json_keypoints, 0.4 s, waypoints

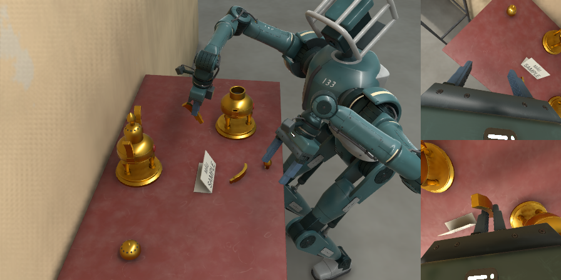R 540 -83 157, 15 -14 -98, -54 -84 4, 11. L 452 362 255, 55 4 -83, 9 -100 1, 80. Base. Camera 861 1070 1021, -24 -73 -64, -95 31 0
{"right": {"points": [521.8, -65.5, 273.9, 548.3, -69.7, 155.9, 531.2, -96.1, 157.2]}, "left": {"points": [385.7, 356.3, 354.9, 456.3, 312.0, 255.2, 447.4, 411.2, 254.6]}, "base": [0.0, 0.0, 0.000]}

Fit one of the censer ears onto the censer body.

{"right": {"points": [458.5, -0.4, 300.0, 508.1, -29.1, 194.0, 498.3, -46.4, 196.0]}, "left": {"points": [385.4, 356.3, 354.9, 456.0, 312.0, 255.3, 447.1, 411.2, 254.6]}, "base": [0.2, 0.0, 0.000]}
